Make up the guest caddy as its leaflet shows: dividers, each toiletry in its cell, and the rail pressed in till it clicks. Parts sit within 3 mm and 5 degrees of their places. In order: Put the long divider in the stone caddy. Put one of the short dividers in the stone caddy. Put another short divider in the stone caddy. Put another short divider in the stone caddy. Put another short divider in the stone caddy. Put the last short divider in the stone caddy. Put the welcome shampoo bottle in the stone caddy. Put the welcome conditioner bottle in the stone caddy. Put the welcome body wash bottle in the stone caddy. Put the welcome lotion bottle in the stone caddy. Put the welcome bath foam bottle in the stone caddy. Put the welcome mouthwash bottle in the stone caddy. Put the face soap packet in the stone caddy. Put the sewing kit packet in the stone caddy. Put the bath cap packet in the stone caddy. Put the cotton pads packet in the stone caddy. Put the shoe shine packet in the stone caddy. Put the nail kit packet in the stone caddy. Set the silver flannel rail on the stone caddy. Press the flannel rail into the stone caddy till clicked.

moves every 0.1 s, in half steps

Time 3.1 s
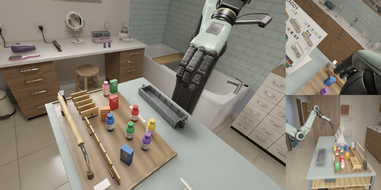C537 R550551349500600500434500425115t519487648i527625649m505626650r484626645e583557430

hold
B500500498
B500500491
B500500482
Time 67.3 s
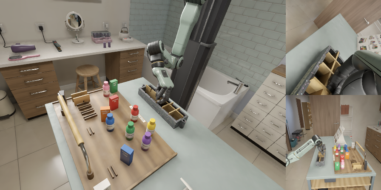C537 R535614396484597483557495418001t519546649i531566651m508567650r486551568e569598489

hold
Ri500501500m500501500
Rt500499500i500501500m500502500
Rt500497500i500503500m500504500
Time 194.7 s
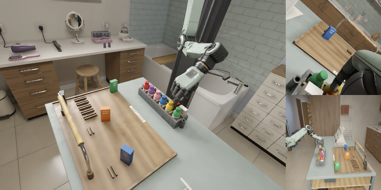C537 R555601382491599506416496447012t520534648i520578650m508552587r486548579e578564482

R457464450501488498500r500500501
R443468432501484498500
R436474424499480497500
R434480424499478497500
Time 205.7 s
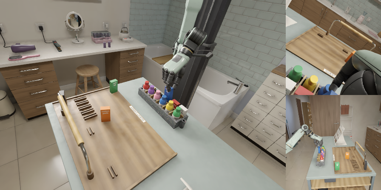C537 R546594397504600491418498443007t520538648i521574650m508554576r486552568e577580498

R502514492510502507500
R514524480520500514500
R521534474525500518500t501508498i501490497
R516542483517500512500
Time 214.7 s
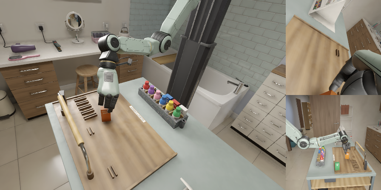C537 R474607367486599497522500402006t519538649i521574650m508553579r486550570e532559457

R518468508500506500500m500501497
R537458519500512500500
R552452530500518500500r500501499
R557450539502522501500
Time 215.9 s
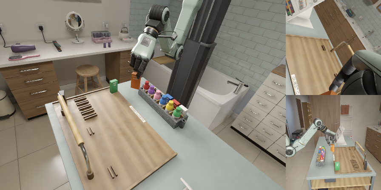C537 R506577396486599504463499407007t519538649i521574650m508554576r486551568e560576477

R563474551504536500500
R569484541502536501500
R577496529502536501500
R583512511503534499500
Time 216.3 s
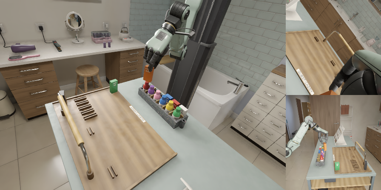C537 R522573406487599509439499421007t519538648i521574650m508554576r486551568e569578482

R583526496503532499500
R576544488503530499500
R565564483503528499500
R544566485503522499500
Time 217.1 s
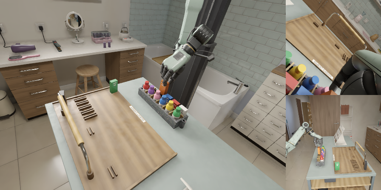C537 R542591403490599513418500442007t519538648i521574650m508554576r486551568e576579489

hold
hold
R498500504495502498500
R495504511486504492500
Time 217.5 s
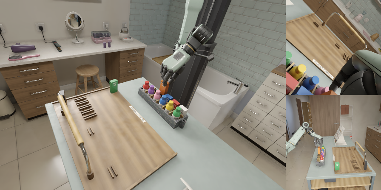C537 R542591403491599513418500443007t519538648i521574650m508554576r486551568e576579490

R493506516483504488500
R493506516483504490500
R492508512484502491500
R494510508490500493500
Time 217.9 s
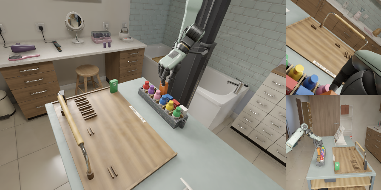C537 R540593406500600500416500445007t519538648i521574650m508554576r486551568e577580499

R492510507495500498500
R490506508
R492504503501500503500
R500510496506500505500
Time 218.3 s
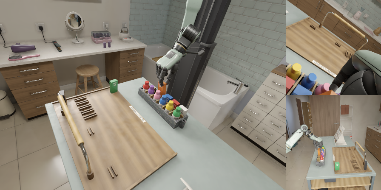C537 R539594407501600498416500445007t519538648i521574650m508554576r486551568e577580502

R509522484517500510500
R519532473526500516500t502510497
R519538478521500516500
R510542492
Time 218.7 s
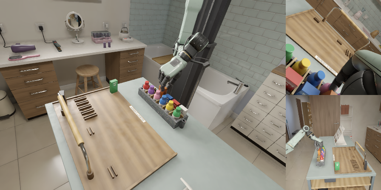C537 R541600404492599511416500445007t519538648i521574650m508554576r486551568e576580495

R504536502
R501522503
R500512500
hold
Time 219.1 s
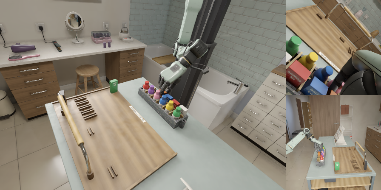C537 R542607404490599513416499445007t520538648i521574650m508554576r486551568e577580497

R500502500
hold
hold
Rt501504499i501496499
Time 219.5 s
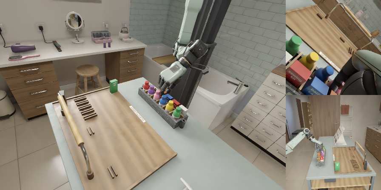C537 R542607404490599513416499445007t520538648i521574650m508554576r486551568e577580497

Rt500499500i500501500
hold
R502500501
Rt500499500i500501500
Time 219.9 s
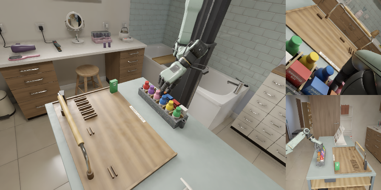C537 R542607404490599513416499445009t520537648i521576650m508554576r486551568e577580497

R500500500i500501500
Rt500498500i499501500
Rt500499500
Ri500501500m500500502r500499502
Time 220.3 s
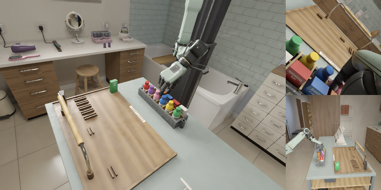C537 R542607404490599513416499445011t519535648i521577650m508554576r486551568e577580497

Ri500501500r500498506
Rt500499500m500499508r500499506
Rm500499505r500499507
Rr500499505
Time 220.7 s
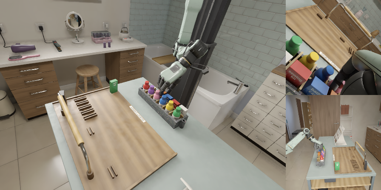C537 R542607404490599513416499445012t519534648i521578650m508553582r487549575e577580497

Rm500500503
hold
R500488500
R500472500m500500503
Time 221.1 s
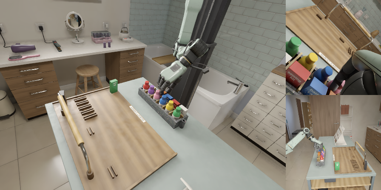C537 R542605404490599513416499445012t519534648i521578650m508553585r487549578e577580497

R489460499r500500501
R471456496m500500503
R446462488m500500503r500500502
R417474484
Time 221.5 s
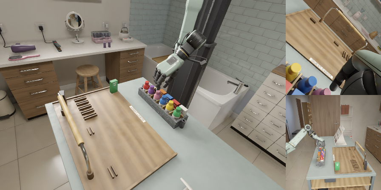C537 R535597402490599513417499445012t519534648i521578650m508552588r487549579e575580491

R400484483500502500500
R396492481500504500500
R396498481500504500500
R396502481497504501500
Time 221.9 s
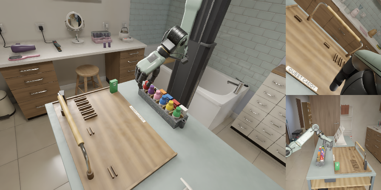C537 R510595398492599514415501447012t519534648i521578650m508552589r487549580e569578481

R396504483496506500500
R396506483497506501500
R396506481497506501500
R397506479496506500500
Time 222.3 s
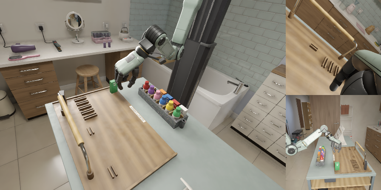C537 R486596394494599512413501451012t519534648i521578650m508552589r487549580e559574472

R396506481496506500500
R396506481496506500500
R396506481496506500500
R396506481495506502500
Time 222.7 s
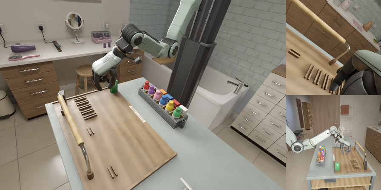C537 R463598389496599510411501455012t519534648i521578650m508552589r487549580e546568463

R396504481495506502500
R396504481497506501500
R398504482497506501500
R401504481495504502500
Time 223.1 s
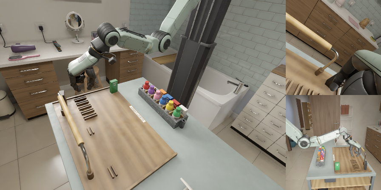C537 R440599385497600509409501459012t519534648i521578650m508552589r487549580e531558456

R407504482495504502500
R419502485497504501500
R430502485
R441506489497502503500
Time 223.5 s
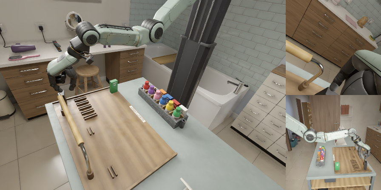C537 R422599382498600507408501461012t519534648i521578650m508552589r487549580e517543449

R458506490
R478504494
hold
hold
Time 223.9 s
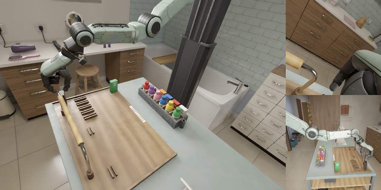C537 R417600381497600506408500462012t519534648i521578650m508552589r487549580e512537447

hold
hold
hold
hold
R501502498
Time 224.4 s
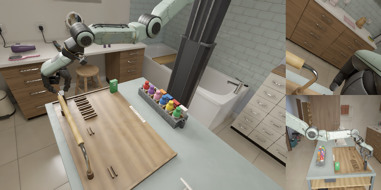C537 R418600381497600506408500462012t519534648i521578650m508552589r487549580e512538448

hold
hold
hold
R501510503t500496500i499504500
R501522503
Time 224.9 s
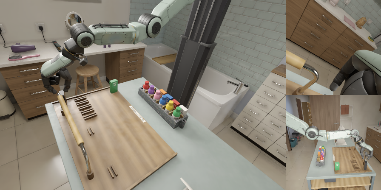C537 R418601381497600506408500461013t519533648i521579650m508552589r487549580e512538447

R499530502
R498526499
R500520500
R501510498
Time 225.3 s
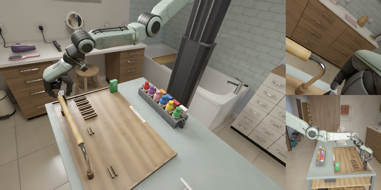C537 R418607381497600506408500462018t519530648i520582650m508552589r487549580e512537447

hold
R500500500
hold
hold
